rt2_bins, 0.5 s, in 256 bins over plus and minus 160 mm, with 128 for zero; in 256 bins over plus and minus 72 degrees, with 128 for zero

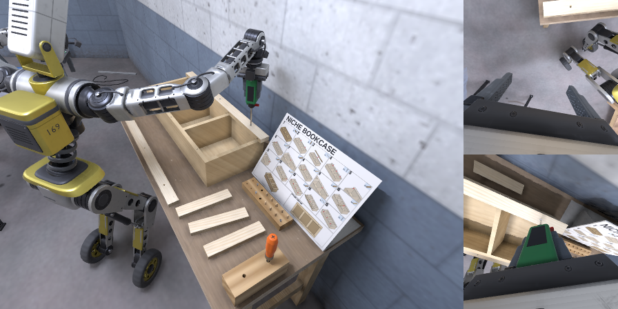R 412 -591 311, 1 -2 -100, 1 -100 2, 42. L 327 302 272, 1 0 -100, -82 -57 0, 110. Base. Camera -479 -859 810, 70 28 -66, 37 -93 1

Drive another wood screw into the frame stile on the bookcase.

0 128 128 126 128 128 128 181 128 128 128 128 128 128 0 128 128 128
